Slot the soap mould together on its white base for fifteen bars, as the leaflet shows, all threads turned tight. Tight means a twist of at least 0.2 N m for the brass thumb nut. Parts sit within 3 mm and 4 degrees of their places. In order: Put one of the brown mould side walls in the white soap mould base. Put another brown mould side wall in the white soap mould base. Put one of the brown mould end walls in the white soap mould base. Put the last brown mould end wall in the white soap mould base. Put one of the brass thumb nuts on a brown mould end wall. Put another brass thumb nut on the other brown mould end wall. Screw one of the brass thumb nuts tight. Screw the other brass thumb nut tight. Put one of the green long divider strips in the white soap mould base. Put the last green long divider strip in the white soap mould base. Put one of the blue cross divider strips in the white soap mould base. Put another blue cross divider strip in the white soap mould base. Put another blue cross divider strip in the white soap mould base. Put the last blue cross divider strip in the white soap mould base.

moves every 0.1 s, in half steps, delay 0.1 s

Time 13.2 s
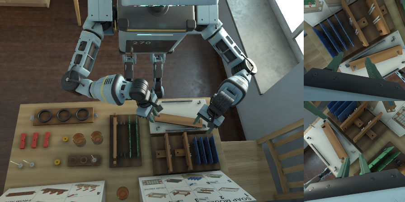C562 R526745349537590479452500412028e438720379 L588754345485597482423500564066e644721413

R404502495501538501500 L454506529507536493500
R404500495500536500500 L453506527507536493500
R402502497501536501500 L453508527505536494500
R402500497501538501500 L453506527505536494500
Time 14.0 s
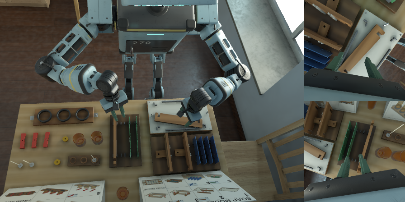C562 R487745348522590464415500448028e408719396 L568757357490599497469500595066e634721405

R493502499500502500500 L457514526503536491500e475486477
L458520524503536491500e475482477
L465526520503534491500e474494481
L474534514501532493500
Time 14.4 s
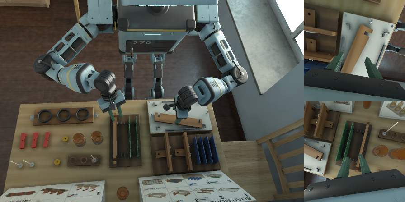C562 R485745348521590463414500450028e406719397 L559761363497600501497499600066e628719400

L483532509500524494500
L493518505500512497500
hold
hold
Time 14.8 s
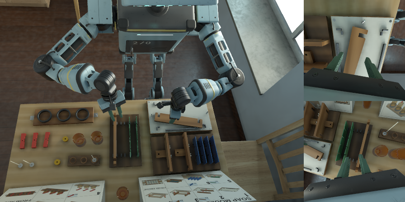C562 R485745348521591463414500450028e406719397 L556766364501600501511499599066e624721398

hold
L500504500
L500508500
L501512501
L503512500
L503512500
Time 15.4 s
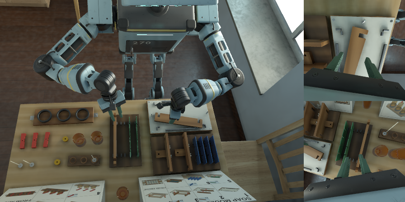C562 R485745348521591463414500450028e406719397 L556768364500600501511499599066e624722398

L500512500499500499500
L500512500
L500510500
L500510500
